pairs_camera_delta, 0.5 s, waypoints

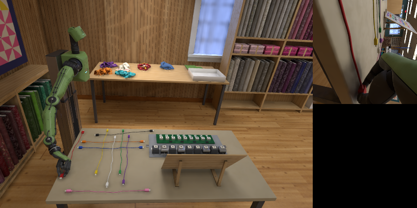R -569 427 1139, 1 92 -39, 100 2 7, 5, tips 15 33 124, 15 61 125, 6 45 63, -10 43 56. Base. Camera 1801, 6 -88 -47

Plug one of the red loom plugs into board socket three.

position x=+63 y=-69 z=-73 rotation rx=-0.1 ry=+4.0 rz=-4.2 grip=-5 thumb thumb_x=+1 thumb_y=+4 thumb_z=-1 index index_x=+1 index_y=-4 index_z=-1 middle middle_x=+0 middle_y=-1 middle_z=+2 ring ring_x=+0 ring_y=-1 ring_z=+1
